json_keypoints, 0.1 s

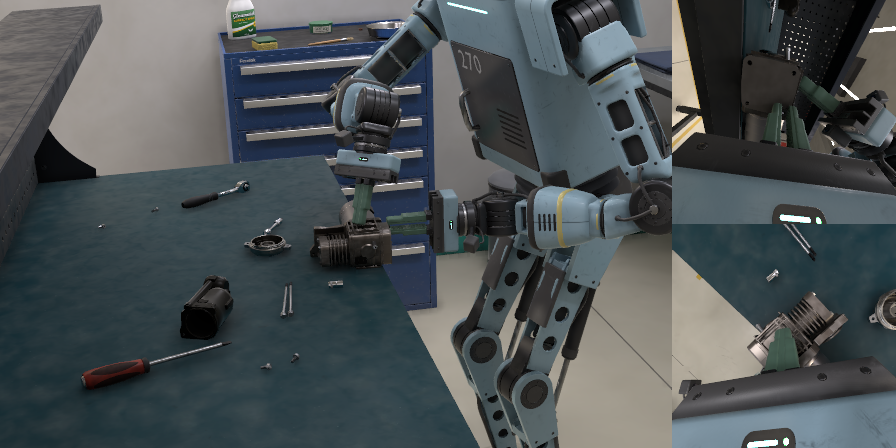R 415 122 91, 32 30 -90, 70 -71 2, 0. L 345 112 61, 97 -24 0, 0 0 100, 9. Base. Camera 976 1715 697, -29 -89 -34, -94 32 -5
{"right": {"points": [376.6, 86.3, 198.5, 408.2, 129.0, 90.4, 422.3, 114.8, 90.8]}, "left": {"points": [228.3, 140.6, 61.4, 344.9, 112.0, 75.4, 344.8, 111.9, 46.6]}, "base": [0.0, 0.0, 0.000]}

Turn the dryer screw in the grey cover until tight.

{"right": {"points": [378.2, 86.7, 188.4, 408.6, 128.2, 79.5, 422.7, 114.0, 79.9]}, "left": {"points": [230.1, 140.4, 61.7, 345.7, 107.6, 68.9, 347.7, 117.0, 51.4]}, "base": [-0.1, 0.0, 0.000]}
